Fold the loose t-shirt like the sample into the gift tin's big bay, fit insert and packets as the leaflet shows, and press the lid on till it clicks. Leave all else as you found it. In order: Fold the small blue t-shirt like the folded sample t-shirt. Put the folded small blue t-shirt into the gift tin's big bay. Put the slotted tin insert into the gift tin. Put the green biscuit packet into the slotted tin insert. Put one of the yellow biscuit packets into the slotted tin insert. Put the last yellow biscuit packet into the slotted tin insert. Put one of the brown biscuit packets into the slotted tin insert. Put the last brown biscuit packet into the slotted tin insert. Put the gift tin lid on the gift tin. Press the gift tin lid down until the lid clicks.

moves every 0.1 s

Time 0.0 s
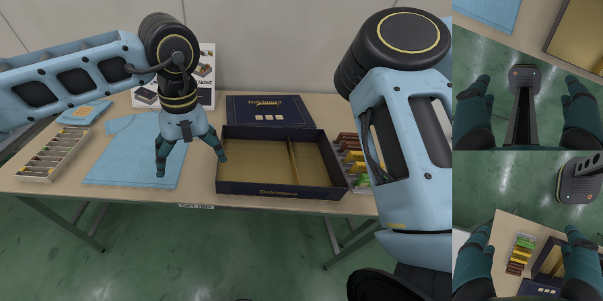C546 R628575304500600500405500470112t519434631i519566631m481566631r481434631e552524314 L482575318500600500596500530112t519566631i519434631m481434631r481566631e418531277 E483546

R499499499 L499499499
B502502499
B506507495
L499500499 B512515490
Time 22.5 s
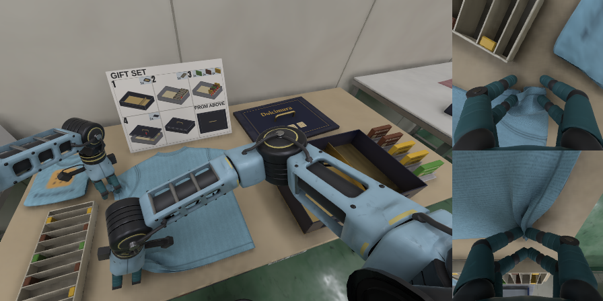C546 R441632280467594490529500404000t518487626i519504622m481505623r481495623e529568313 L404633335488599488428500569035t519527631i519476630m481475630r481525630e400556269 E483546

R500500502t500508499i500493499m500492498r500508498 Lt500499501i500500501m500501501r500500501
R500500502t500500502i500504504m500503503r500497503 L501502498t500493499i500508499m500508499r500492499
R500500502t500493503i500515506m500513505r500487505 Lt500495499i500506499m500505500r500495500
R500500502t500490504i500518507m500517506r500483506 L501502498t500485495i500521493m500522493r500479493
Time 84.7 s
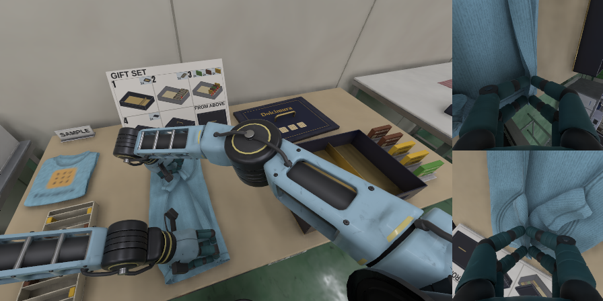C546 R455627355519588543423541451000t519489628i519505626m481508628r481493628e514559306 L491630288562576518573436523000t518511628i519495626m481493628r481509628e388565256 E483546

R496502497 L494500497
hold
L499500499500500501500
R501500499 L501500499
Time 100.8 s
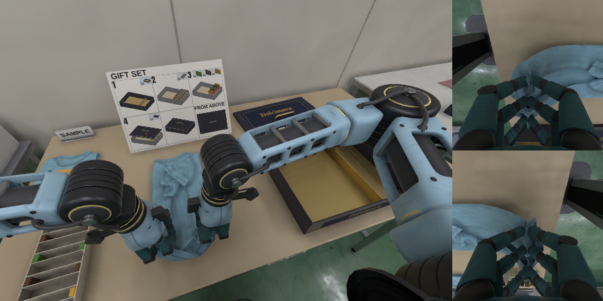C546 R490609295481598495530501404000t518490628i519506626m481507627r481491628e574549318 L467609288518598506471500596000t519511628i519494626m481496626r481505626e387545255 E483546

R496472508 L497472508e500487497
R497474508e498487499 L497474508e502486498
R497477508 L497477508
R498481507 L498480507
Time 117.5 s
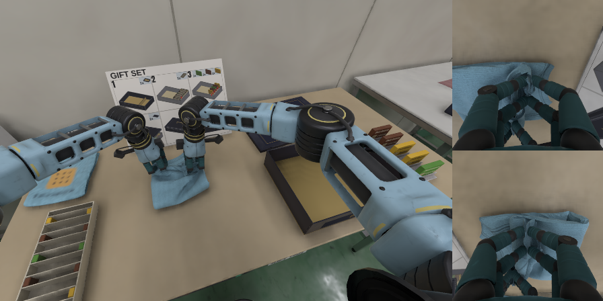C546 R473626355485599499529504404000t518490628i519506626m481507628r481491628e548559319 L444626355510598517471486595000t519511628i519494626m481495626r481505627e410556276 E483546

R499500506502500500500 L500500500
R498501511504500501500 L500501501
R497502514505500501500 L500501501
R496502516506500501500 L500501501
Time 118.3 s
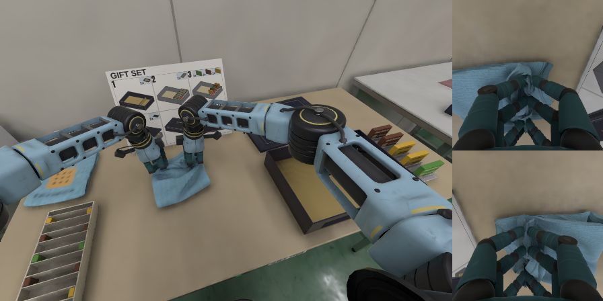C546 R471628363483598507529512405000t518490628i519506626m481507628r481491628e544560318 L444627356510598517471486595000t519511628i519494626m481495626r481505627e411557277 E483546

Ri500470478
R500500501501500500500
hold
hold
Ri500470479m500468476r500534475 Li500530479m500529478r500471478
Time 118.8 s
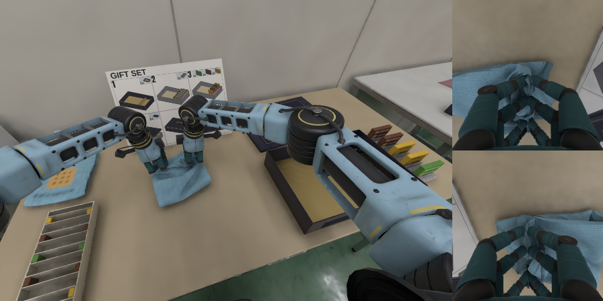C546 R470628365483598509529514405000t518490628i519506626m481507628r481491628e543560318 L444627356510598517471486595000t519511628i519494626m481495626r481505627e411557277 E483546

Rt500516492i500478487m500476485r500526484 Lt500483492i500522488m500521487r500479487
Rt500502499i500497499m500496498r500506497 Lt500497499i500503499m500502499r500498499
Rt500492502i500512504m500511503r500491502 Lt500508502i500488504m500487504r500513504
Rt500490503i500515505m500514504r500488503 Lt500510502i500485504m500485504r500515504
Rt500489503i500517505m500516504r500486503 Lt500511503i500483505
Rt500495502i500513503m500509502r500492502 Lt500505502i500491503
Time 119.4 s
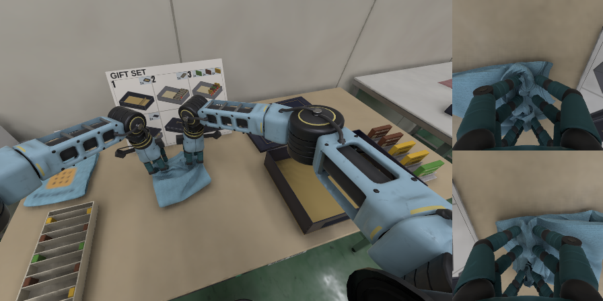C546 R470628365483598509529514405021t518480631i519518631m481518631r481482630e543560318 L444627356510598517471486595021t519520631i519482630m481483630r481517630e411557277 E483546

Rt500499500i500509501m500503500r500498500 Lt500501501i500497501
Ri500506501
Rm500499500r500501500 Lt500499499
Rt500501500i500501500
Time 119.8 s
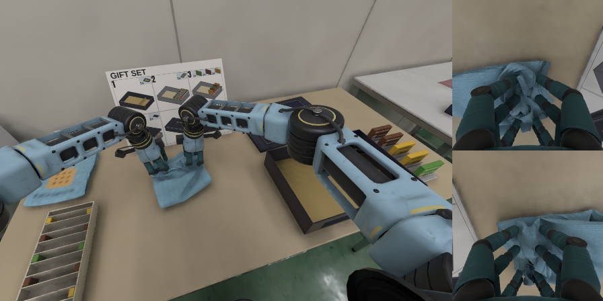C546 R470628365483598509529514405030t518479631i519526632m481520631r481480631e543560318 L444627356510598517471486595025t519521631i519479631m481480631r481520631e411557277 E483546

Ri500499500
Ri500498499m500498500r500501500 Li500501500
Rt500505499i500490498m500492498r500508498
Rt500508497i500484495m500487495r500513495
Rt500506498i500488497m500490497r500510497 L500499500
R500499501501500500500i500494498m500496499r500504499 L500499501501500501500
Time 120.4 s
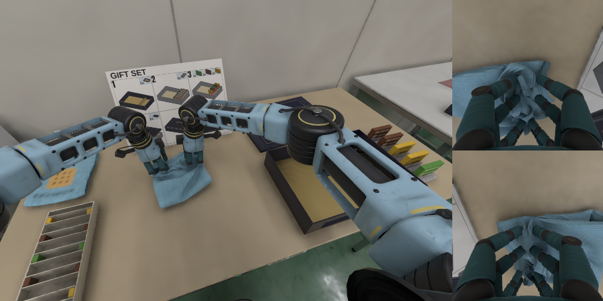C546 R470628365483598509529514405011t518486629i519513629m481510628r481490628e543560318 L444627356509598517471486595024t519520631i519480631m481480631r481520631e411557277 E483546

R499499503502500501500t500500501i500500501m500501502r500499502 L499499503502500501500
R499498504503500501500i500502501m500503502r500497502 L498499505503500501500
R499498505503500501500t500499501i500502501 L498499506503500501500
R499497506504500501500 L498499507503500501500
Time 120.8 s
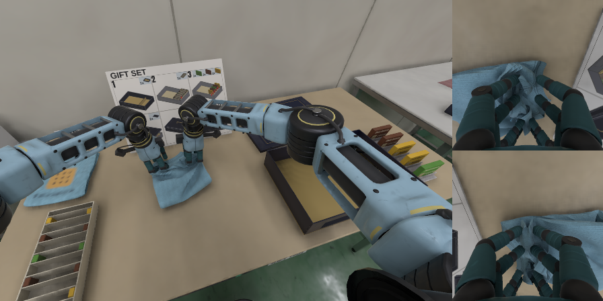C546 R470628366482598512529516406014t518485630i519515630m481512630r481488630e543560318 L443627358509598520471484594024t519520631i519480631m481480631r481520631e412557277 E483546

R498497508504500501500i500501501m500502501 L498498508504500502500
R497496509505500502500r500499501 L497497509505500502500
R497495510506500502500i500501501r500498501 L497496510506500502500
R497494510507500502500 L496494510507500502500
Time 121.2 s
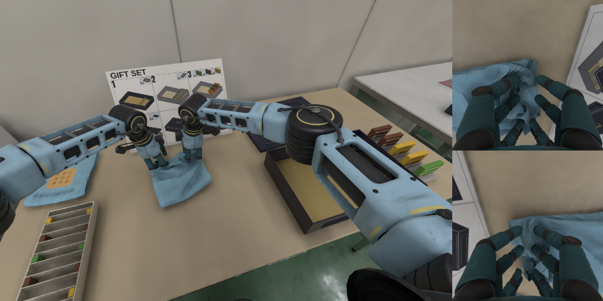C546 R469626370480596517528523407016t518485630i519517631m481513631r481486631e543560318 L442627362506597525472478593024t519520631i519480631m481480631r481520631e412557277 E483546

R498490509507500502500i500501500m500501500 L497490509507500502500i500499500m500499500r500501500
R500485505505500502500t500497501i500502500m500504500r500497500 L498484505
R502477501t500494501i500505500m500508500r500493500 L498476500503500501500t500502500i500497500m500498500r500502500
R504468497500500500500t500493500m500508500r500492500 L498468495500500500500i500498500
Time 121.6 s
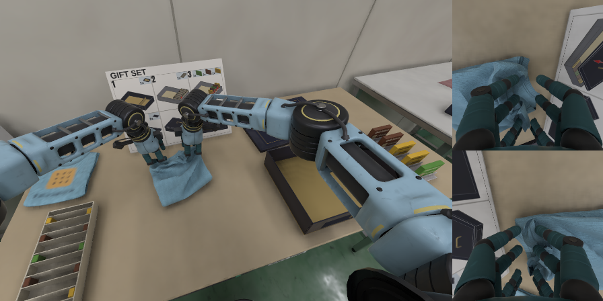C546 R468622372479595522528528408020t518483631i519519631m481516631r481484631e544558319 L441622364505595530472472592025t519521631i519479631m481479631r481521631e411555277 E483546

R507464494498500499500t500493500i500506500m500508500r500492500 L498465490498500499500t500504500i500496500m500496500r500504500
R510467490496500499500 L497467487496500498500r500503500
R513474486494500499500t500494500i500506500m500506500r500494500 L498474482495500498500t500505500i500495500m500495500r500505500
R517480482492500499500 L498480476493500497500m500496500r500504500
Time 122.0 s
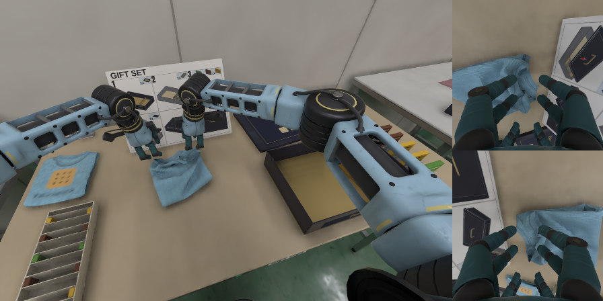C546 R471612370479596520528525407033t518475631i519524631m481524631r481476631e548552320 L440612361506596527472475593033t519525631i519475631m481476631r481524631e407550275 E483546

R522484477491499498500t500494500i500506500m500506500r500494500 L498484469492500497500t500506500i500494500m500494500r500506500
R526486471491499498500 L498486462491500496500
R529488466491499498500t500495500i500506500m500506500r500494500 L498489457491500496500t500505500i500494500m500494500r500506500
R532491462491500498500i500504500 L499490452492501496500
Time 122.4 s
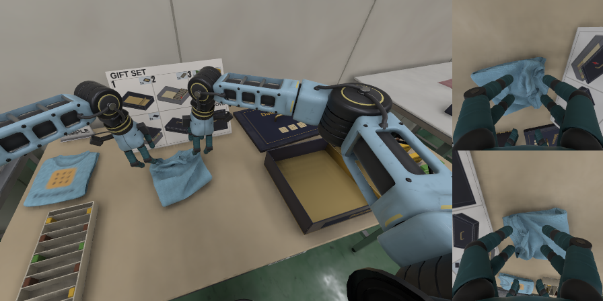C546 R479607361481598511529516406044t518470631i519530631m481530631r481470631e558550320 L440607349510598519471484594044t519531631i519470631m481470631r481530631e400547270 E483546

R533493460491500498500t500495500i500505500m500506500r500495500 L499492450492501497500t500505500i500495500m500495500r500505500
R534494459492500499500r500496500e537496495 L500494448492500497500r500504500
R533495460492500499500t500496500i500504500m500505500r500495500e536495493 L500496450493500497500t500504500i500496500m500496500r500504500
R532497462493500499500i500503500m500503500 L500497452493500497500i500497500m500497500r500503500e481496477
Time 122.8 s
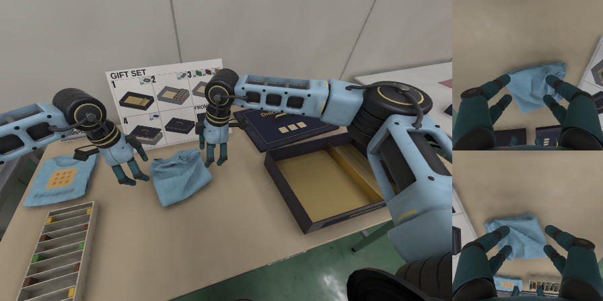C546 R491604347482598502529507404054t518464631i519535631m481536631r481465631e571548318 L439605331514598511470493595054t519536631i519465631m481465631r481535631e392546261 E483546

R529498465493500498500t500497500i500504500m500503500r500497500 L500498456494501497500t500503500i500496500m500496500r500504500
R525499469494499498500r500498500 L500499461494500498500
R519499476i500502500 L500500470r500502500
L500500482497500499500
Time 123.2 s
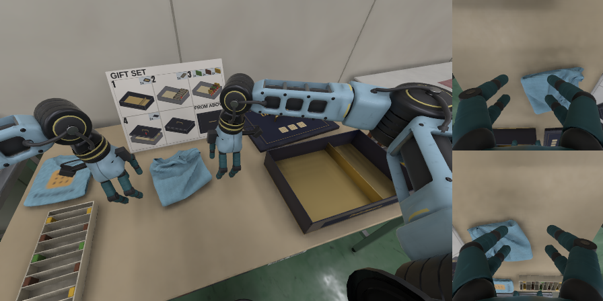C546 R498604337483598497529502404060t518462631i519538631m481537631r481463631e580548316 L439604319516599507470498595060t519538631i519462631m481462631r481538631e386545254 E483546

R505500493498500500500
L500500497
hold
hold
